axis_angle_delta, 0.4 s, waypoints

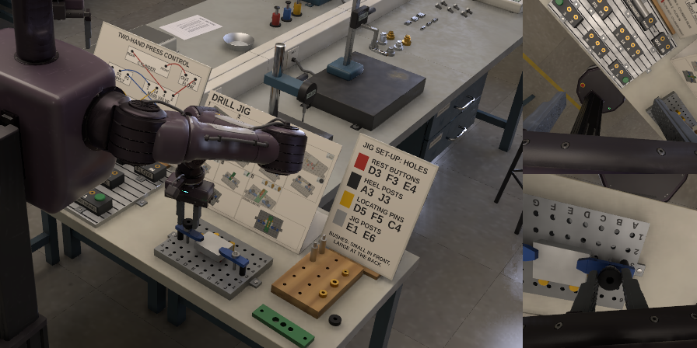R 370 -136 91, 0 -1 -100, -22 98 0, 29. L 367 250 454, 0 0 -100, 64 -77 0, 110. Base. Camera -858 -992 1274, 73 39 -57, 52 -85 8

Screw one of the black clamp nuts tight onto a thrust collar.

right position: 0.0 0.1 -0.1; rotation: 0.00 0.09 1.00 0.5; gripper: 4.4
left position: 0.0 0.0 0.0; rotation: -0.91 0.41 0.02 0.1
base: 0.0 0.0 0.0
